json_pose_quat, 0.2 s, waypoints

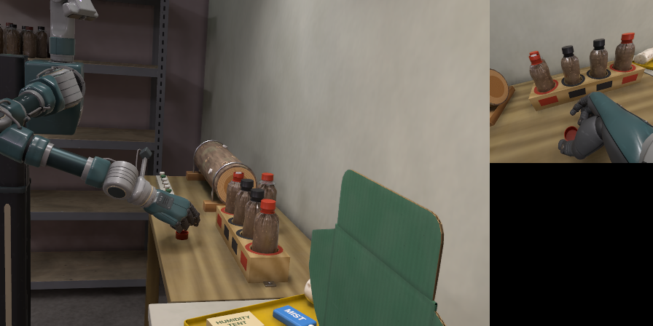R 392 -438 48, 35 62 -70, 87 -49 0, 34, tips 15 13 125, 15 80 125, 6 43 74, -10 40 66, -21 39 59. Base. Camera 201 -1799 489, 24 95 -20, 97 -23 7
{"arm": {"position": [0.392, -0.438, 0.048], "rotation": [0.193, -0.796, -0.465, -0.334], "gripper": 0.034, "thumb": [0.015, 0.013, 0.125], "index": [0.015, 0.080, 0.125], "middle": [0.006, 0.043, 0.074], "ring": [-0.010, 0.040, 0.066], "little": [-0.021, 0.039, 0.059]}, "base": [0.000, 0.000, 0.000]}

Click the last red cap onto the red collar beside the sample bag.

{"arm": {"position": [0.391, -0.438, 0.046], "rotation": [0.194, -0.795, -0.467, -0.334], "gripper": 0.032, "thumb": [0.015, 0.015, 0.125], "index": [0.015, 0.078, 0.125], "middle": [0.007, 0.043, 0.074], "ring": [-0.010, 0.040, 0.067]}}
